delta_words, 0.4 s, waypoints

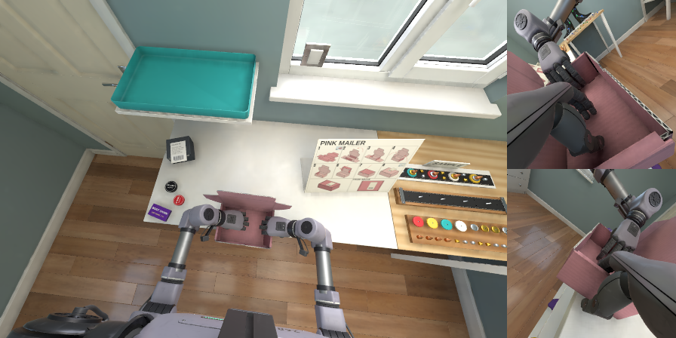R 83 842 24, -9 100 1, -99 -9 12, 36, tips 15 31 124, 24 82 125, 5 82 125, -14 80 122, -34 76 109. L -80 846 50, 1 100 2, -99 1 13, 40, tips 15 -20 124, 23 -75 126, 5 -74 125, -13 -74 121, -34 -75 109. Base. Head 7 69. Camera 1644, 0 93 36, 100 0 0

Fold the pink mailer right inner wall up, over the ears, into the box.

R right 1 down 1 near 4 tipaway 0 close 4t500504500i500499500m500499500r500498499l500499500 L down 6 near 2 tipaway 0 open 4t501504501i500500499m500500500r500500500l500500500 B500500500
